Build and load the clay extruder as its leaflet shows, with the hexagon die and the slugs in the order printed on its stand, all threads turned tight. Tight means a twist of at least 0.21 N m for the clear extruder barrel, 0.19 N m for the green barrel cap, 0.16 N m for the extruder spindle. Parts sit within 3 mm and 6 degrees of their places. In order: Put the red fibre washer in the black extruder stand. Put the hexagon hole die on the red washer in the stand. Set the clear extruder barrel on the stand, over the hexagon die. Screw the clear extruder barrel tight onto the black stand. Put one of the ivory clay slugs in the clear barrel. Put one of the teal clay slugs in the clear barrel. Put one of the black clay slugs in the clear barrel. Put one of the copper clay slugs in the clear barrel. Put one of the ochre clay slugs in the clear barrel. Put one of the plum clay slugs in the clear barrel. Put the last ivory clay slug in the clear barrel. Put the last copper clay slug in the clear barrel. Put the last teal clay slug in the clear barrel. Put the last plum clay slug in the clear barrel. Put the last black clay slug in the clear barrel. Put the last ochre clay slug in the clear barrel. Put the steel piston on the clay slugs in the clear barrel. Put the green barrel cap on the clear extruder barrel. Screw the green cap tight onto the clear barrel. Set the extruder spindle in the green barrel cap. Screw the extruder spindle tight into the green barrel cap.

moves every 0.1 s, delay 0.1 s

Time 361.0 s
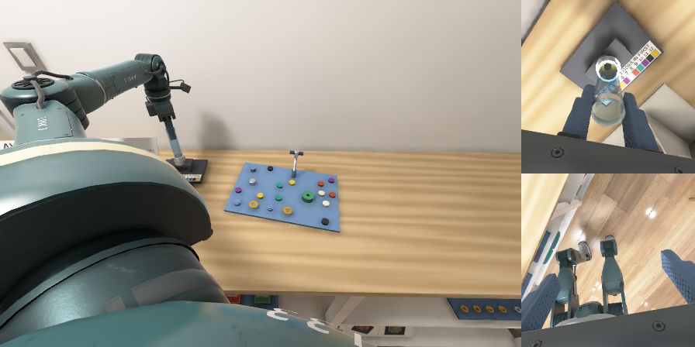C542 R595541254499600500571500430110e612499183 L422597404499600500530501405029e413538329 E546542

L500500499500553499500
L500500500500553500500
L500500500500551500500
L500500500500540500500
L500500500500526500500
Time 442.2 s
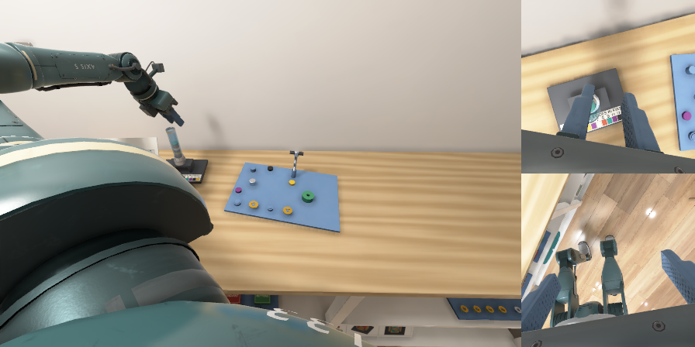C542 R595541254499600500571500430110e612499183 L431586406522588542588500453030e402519312 E546542

L547520488
L543528479
L538532474
L536534472
L535534471
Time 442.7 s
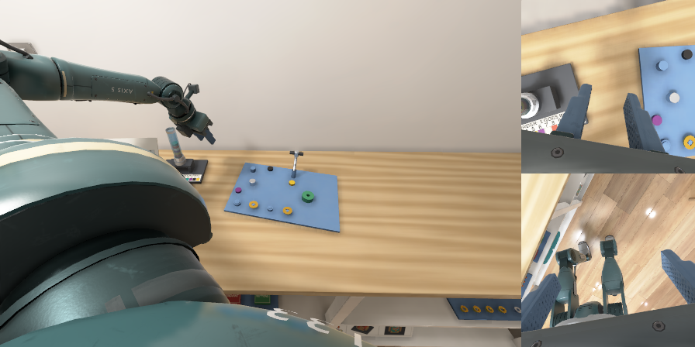C542 R595541254499600500571500430110e612499183 L458601396522588542588501453036e406521318 E546542

L535534471
L535534472500499500500
L533534474
L530533476
L522530482
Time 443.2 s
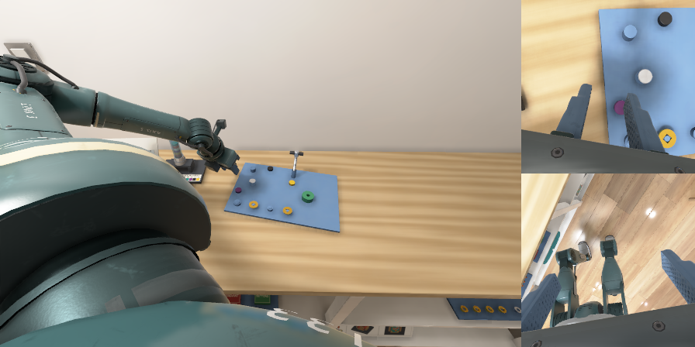C542 R595541254499600500571500430110e612499183 L475619382522588542588500453036e409529324 E546542

L511525491
L503517497
hold
L500501500
hold
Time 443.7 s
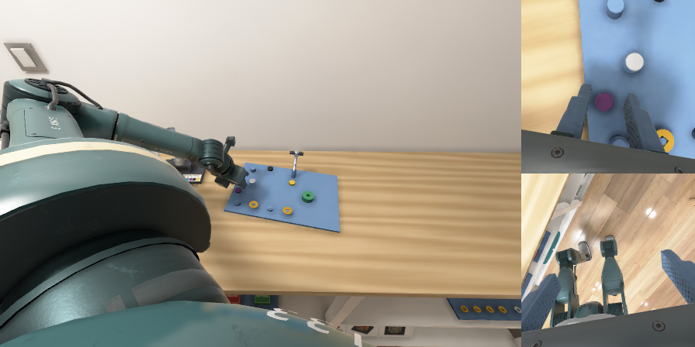C542 R595541254499600500571500430110e612499183 L480628378522588542588500453036e412538328 E546542

hold
L500506501
L500511501
L500512501
L500510500500500500477
hold
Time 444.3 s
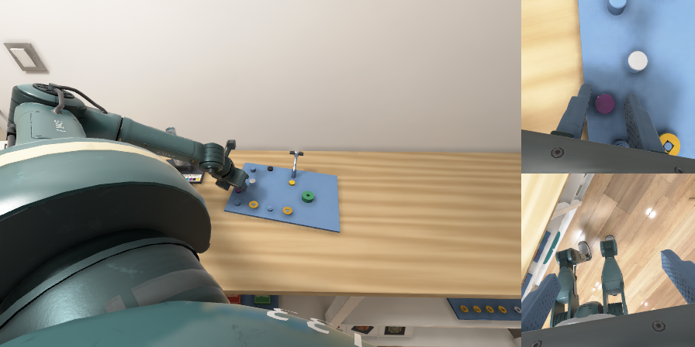C542 R595541254499600500571500430110e612499183 L480632379522588542588500453036e413541329 E546542

L500501500
hold
hold
hold
L500498500
L499488501500500500490
